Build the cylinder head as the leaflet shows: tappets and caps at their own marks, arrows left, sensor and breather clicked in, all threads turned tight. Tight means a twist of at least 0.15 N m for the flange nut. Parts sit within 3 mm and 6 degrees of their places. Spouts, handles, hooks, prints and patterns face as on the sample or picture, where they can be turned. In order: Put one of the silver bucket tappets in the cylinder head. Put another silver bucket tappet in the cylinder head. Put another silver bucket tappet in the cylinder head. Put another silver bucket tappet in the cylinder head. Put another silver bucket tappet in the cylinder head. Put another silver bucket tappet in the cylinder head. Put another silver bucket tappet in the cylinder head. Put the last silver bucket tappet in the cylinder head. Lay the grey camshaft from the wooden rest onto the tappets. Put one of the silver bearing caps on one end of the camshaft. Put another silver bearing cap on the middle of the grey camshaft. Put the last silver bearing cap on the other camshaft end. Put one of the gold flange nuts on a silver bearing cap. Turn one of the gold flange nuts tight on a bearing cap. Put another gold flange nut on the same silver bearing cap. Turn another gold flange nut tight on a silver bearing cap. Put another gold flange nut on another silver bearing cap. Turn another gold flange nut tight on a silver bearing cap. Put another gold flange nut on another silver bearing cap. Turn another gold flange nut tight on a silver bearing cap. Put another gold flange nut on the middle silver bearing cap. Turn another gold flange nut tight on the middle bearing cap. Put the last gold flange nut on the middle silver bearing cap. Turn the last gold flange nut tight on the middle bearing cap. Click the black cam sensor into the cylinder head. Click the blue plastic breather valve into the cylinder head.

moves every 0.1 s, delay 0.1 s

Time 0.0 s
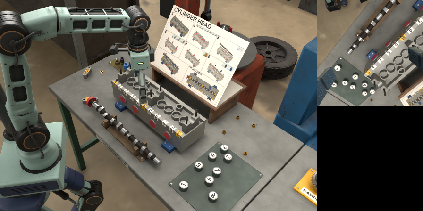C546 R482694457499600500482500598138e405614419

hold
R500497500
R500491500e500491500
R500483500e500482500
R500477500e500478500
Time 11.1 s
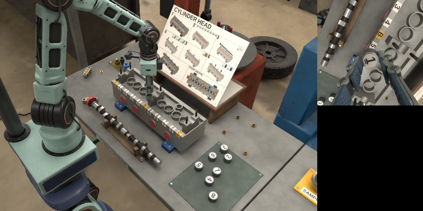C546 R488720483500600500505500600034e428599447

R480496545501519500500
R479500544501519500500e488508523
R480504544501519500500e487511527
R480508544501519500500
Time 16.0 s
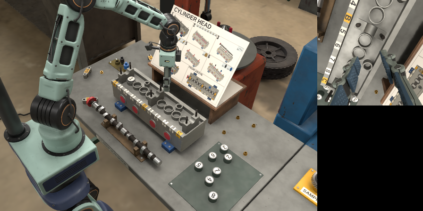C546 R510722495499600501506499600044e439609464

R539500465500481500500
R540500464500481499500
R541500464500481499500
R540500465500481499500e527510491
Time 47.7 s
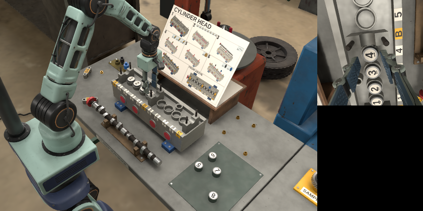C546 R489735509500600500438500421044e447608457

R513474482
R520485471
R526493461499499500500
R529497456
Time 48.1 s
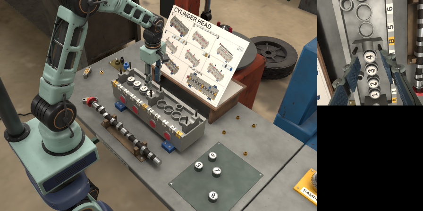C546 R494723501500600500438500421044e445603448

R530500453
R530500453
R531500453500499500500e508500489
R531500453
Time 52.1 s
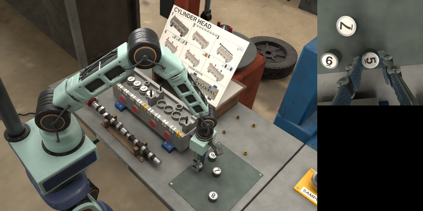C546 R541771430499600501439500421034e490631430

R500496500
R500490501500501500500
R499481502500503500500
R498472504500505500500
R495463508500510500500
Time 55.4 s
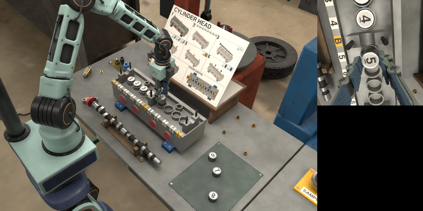C546 R502737495499600501562500578034e437614472

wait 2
R500501500
R500504500
R500507500
R500508500
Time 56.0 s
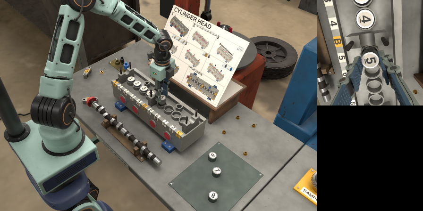C546 R502738495499600501562500578034e437614472

R500509500
R500509500
R500508500
R500507500
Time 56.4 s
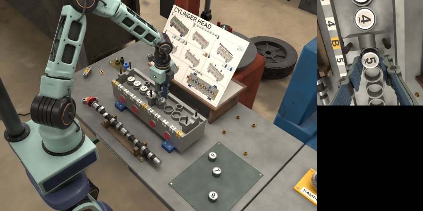C546 R502742495499600501562500578034e438616474

R500505500
R500503500
hold
hold
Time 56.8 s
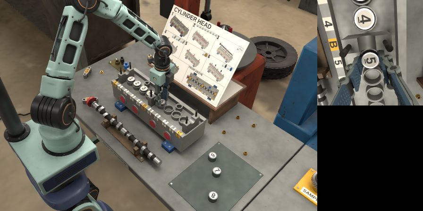C546 R502744495499600501562500578034e439617474

R500500500500501500510
hold
hold
hold
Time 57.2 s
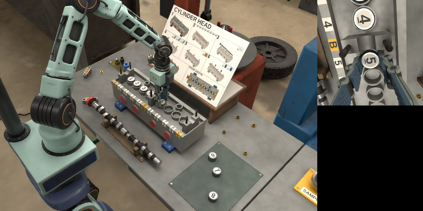C546 R502745495499600501563500578034e439617475

hold
hold
R500499500
R501493500500499500500
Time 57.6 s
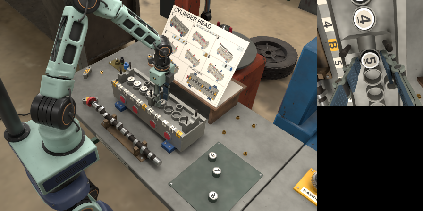C546 R502744495499600501563500578044e439617475

R501485499
R504474495500497500500e492491492
R509468491500493500500e494488487
R518470482499487500500
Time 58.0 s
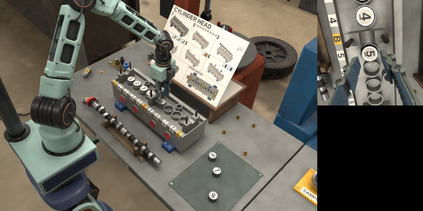C546 R503736494499600501560500580044e437614472

R528475473499482500500
R534481467500478501500
R536484465500475500500
R536488464500475500500
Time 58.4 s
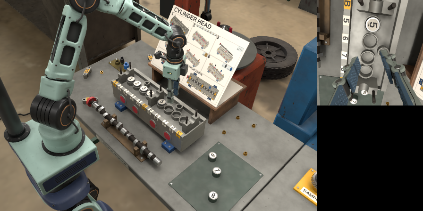C546 R513727484499600500539500592044e442610464

R536490464500475500500
R537494464500475500500
R536497464500475500500
R535502466500476499500
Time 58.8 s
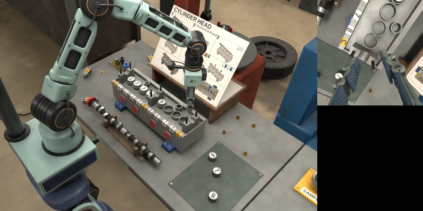C546 R531722467499600501497499600044e454611457

R533508467500477499500e528513491
R529519472500480500500e528516494
R524531477500483500500
R520542481500486499500
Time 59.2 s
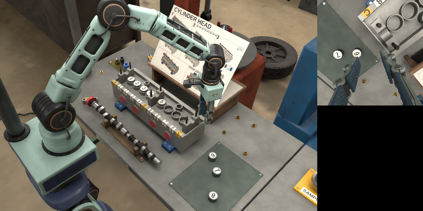C546 R545728454498600501466498594044e467616452

R517548483500488499500
R516550484500489499500
R515550485500490499500
R512546488500492499500
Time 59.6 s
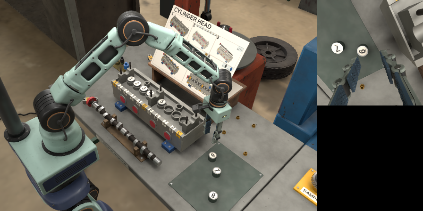C546 R552746447498600501451498587044e480627450

R509539491500493499500
R506527494
R503516496500498499500
R501507499
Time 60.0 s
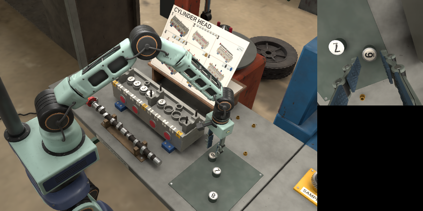C546 R557763443499600501442499582044e489638447

hold
hold
hold
R501503500
R501507500500499500500
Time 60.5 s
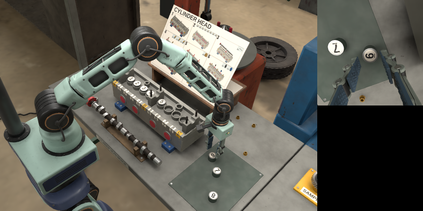C546 R557764443499600501442499581044e490639447

R500510500
R500512500500499500500
R500511501500499500500
R500509501
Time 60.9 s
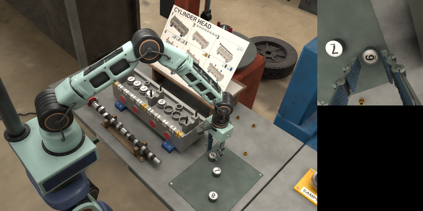C546 R557768443499600501441499581044e491641447

R500506500
R500504500
hold
hold
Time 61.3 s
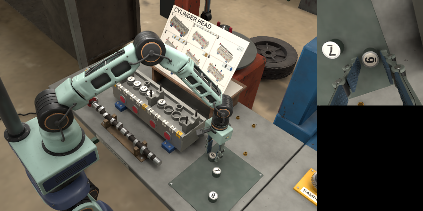C546 R557771443499600501440499580044e492643447

R500500500500500500460
R500500500500500500460
R500500500500500500460
R500500500500500500490
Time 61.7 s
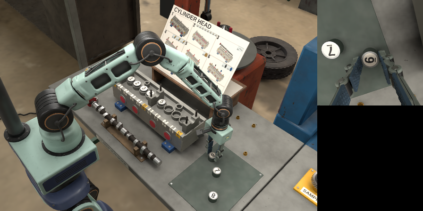C546 R557771443499600501440499580035e492643447

R500500500500500500490
R500500500500500500490
hold
hold
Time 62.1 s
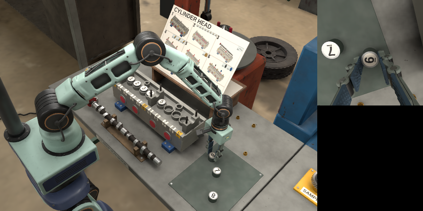C546 R557771443499600501440499580034e492643447

R499496500
R499491500500499500500
R498482501500498500500
R497473503500496500500e489484504
R495464507500492500500e484477504
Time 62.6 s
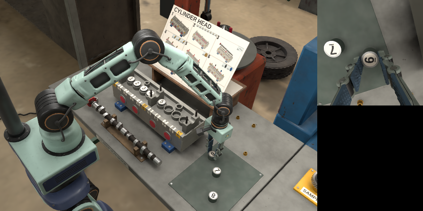C546 R557769443499600501440499580034e491640447

R490458510499489500500
R487454512499485500500
R484452514500482501500
R484452516500480501500
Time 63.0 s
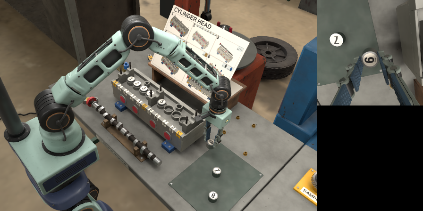C546 R553753446500600500429500571034e482628448

R484451517500479501500
R482453517500478501500
R480455519500476500500
R477463522500473500500
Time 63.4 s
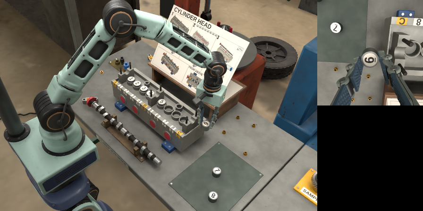C546 R545730454500600500410500543034e470615445

R474474525500470501500
R471487529500465501500
R468498531500461501500
R466508533500459500500
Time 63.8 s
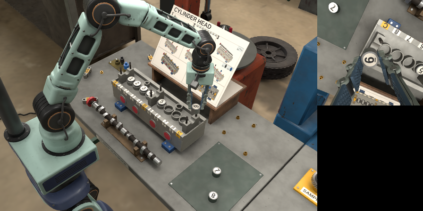C546 R536718463500600500400500505034e460607442

R466517533500459500500
R467524532500460501500e495501509
R469528531500462501500
R474529526500468500500
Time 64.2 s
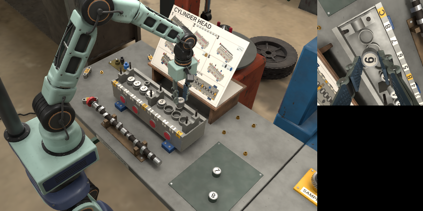C546 R519724478500600500420499441034e455606444

R481526518501476500500
R488520511501485500500
R493513506501493500500
R497505503500497500500
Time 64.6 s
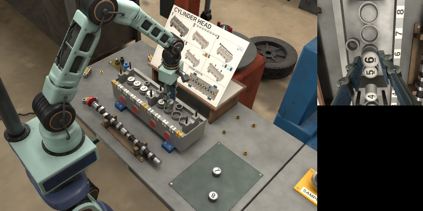C546 R510736486500600500447500415034e457608448

hold
hold
R500500500
hold
R500502500
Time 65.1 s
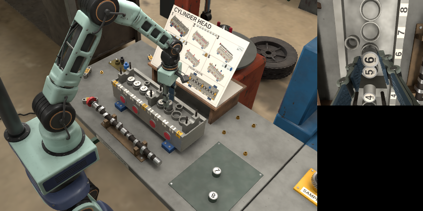C546 R509737487500600500450500414034e457609449

R500505500
R500507499
R500508499
R500508500
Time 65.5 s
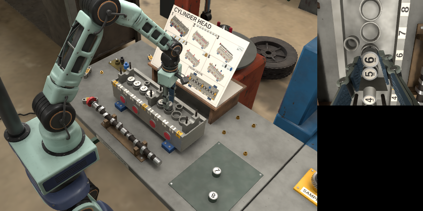C546 R510740487500600500450499414034e458609449

R500508500
R500508500
R500507500
R500505500
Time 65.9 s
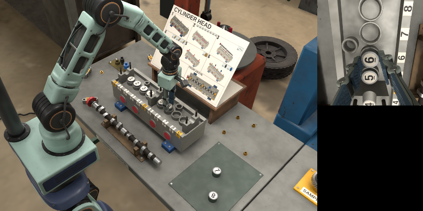C546 R510743487500600500450499414034e460611451

R500503500
hold
hold
R500500500500500500510
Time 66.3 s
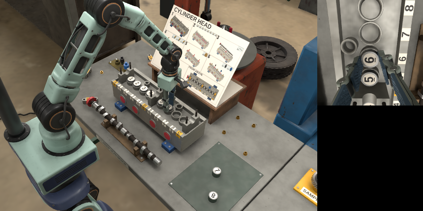C546 R509744487500600500450499414034e461612451

hold
hold
hold
R500499500
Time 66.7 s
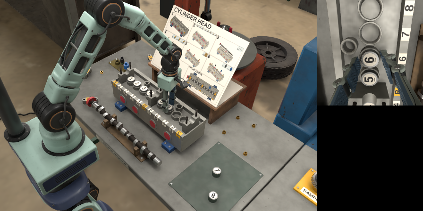C546 R509744487500600500450499414044e461612451

R501493499500501500500
R502485497
R507475491500503500500
R512468484500506500500
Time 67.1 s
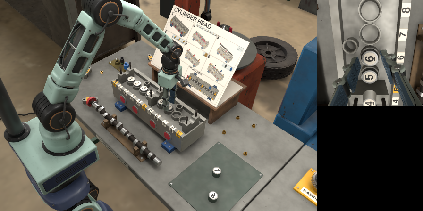C546 R510740486500600500448500414044e459610450

R520467474500510500500
R526470466500513500500
R530476461500514501500
R531482459500515501500
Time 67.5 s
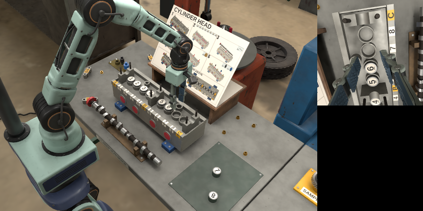C546 R520726474500600500435500424044e457606442

R533491458500516500500
R533500458500516500500e515507494
R531513459500516500500
R529524462499514499500
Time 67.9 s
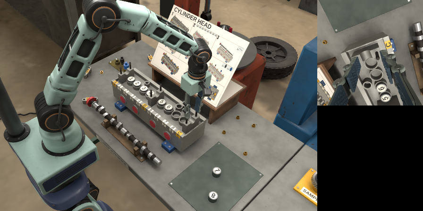C546 R532723458499600501421500439044e461607437

R527532464499513499500
R525536468500512499500
R524539469500512500500
R523540469500511500500
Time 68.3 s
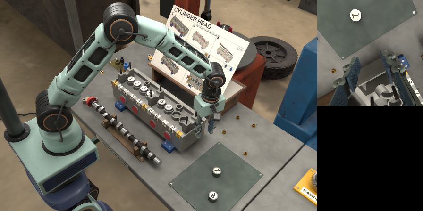C546 R545738442499600501409499458044e474615435

R523540469500511499500
R522539470500511499500
R519536475500510499500
R516533480499508499500
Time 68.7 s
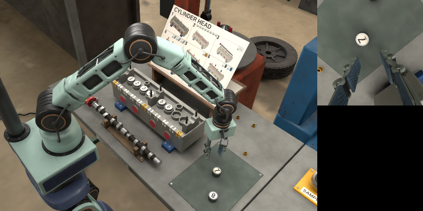C546 R555755429498600501404499473044e487628432

R510524488499505499500
R505515493
R502506497500501499500
R501501499
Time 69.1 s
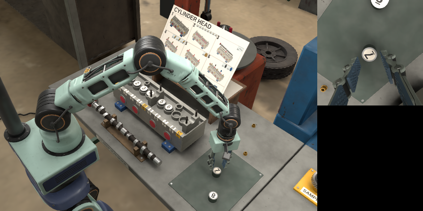C546 R559764424499600500402499480044e494637429

hold
hold
R500503500
R500507500500499500500
R500511500e503507503
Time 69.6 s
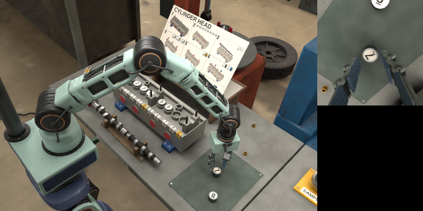C546 R559765424500600500402500480044e494637429

R500512500500499500500
R500511501500499500500
R500509500
R500507500
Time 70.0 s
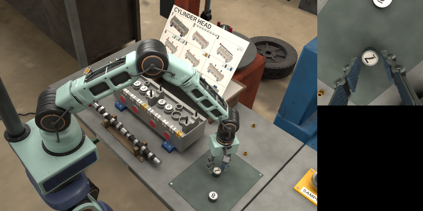C546 R559769424499600500402499479044e495640430

R500504500
hold
hold
R500500500500500500460
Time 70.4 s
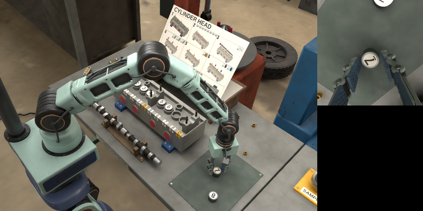C546 R559771424499600501402500478044e496642430

R500500500500500500460
R500500500500500500460
R500500500500500500465
hold
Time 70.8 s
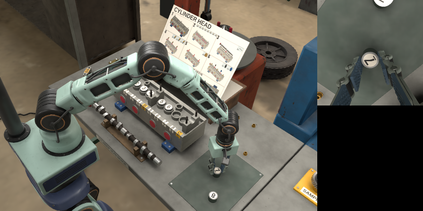C546 R559771424499600501402500478034e496642430

hold
hold
hold
R499496500
R499491501
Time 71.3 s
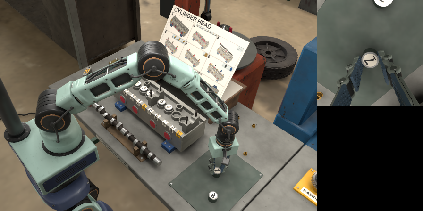C546 R559771424499600501402499478034e496642430

R498483503
R496475505500499500500
R493467510500498500500
R489462516500498500500
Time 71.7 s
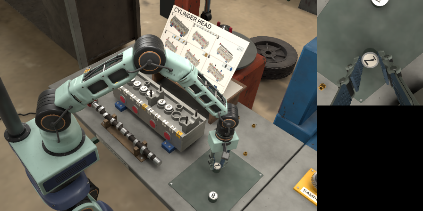C546 R558763425500600501403500478034e493636430

R485460522500497500500
R482459525500496501500
R480459527500496501500
R480459527500497501500
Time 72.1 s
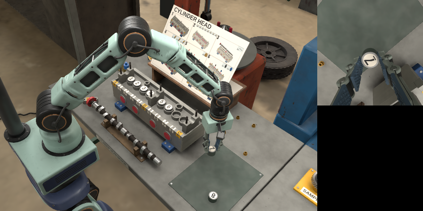C546 R552748433500600501404500473034e483624433

R480460527500497501500e471476510
R480460527500496501500e471478509
R480461528500496501500
R478464529500496501500
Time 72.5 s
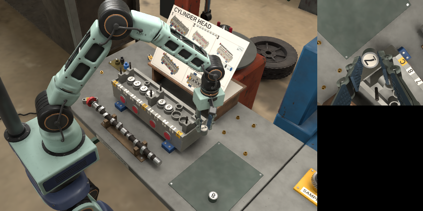C546 R542728446500600500405500468034e470613437

R476472533500495500500
R474482537500495500500
R473496539500495501500
R473508537500495501500
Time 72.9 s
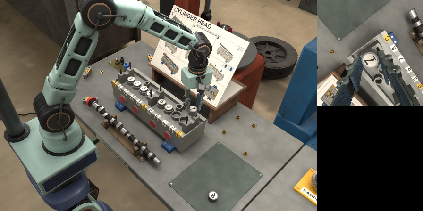C546 R532718459500600500408500462034e459606439

R475521534500495500500
R478530530501496500500
R484534522501497500500
R490532515
